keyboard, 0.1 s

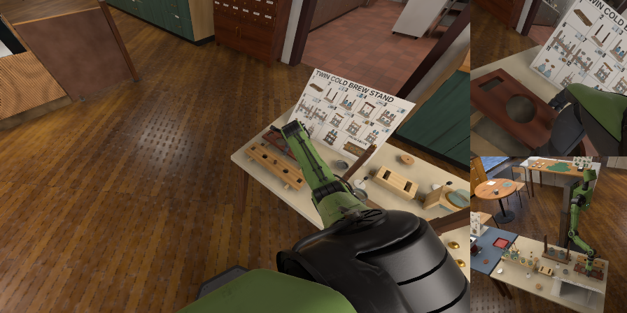R 270 669 576, 0 100 0, 67 0 74, 82, tips 19 1 124, 21 102 126, 4 93 126, -10 40 66. Base. Head -25 52. Camera 685, 0 79 61, 100 0 0

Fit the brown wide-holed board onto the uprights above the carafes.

> r6 e1 x15
